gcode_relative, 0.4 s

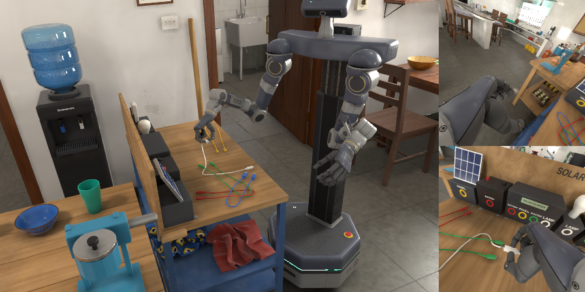R 500 -292 92, 14 40 -91, 94 -33 0, 1, tips 18 34 106, 20 56 107, 6 45 63, -10 43 55, -22 42 51. L 453 271 149, 58 -58 -57, -71 -70 0, 60, tips 15 -9 125, 21 -84 126, 4 -85 125, -12 -85 122, -28 -87 109. Base. Camera 1393 815 815, -58 -67 -46, -73 68 -6

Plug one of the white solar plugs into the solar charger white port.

T1 G91 G1 X16.0 Y-34.9 Z-6.5 A-0.1 B0.1 C-25.7 S0.0
T1 M100 (thumb) -0.4 0.0 0.9
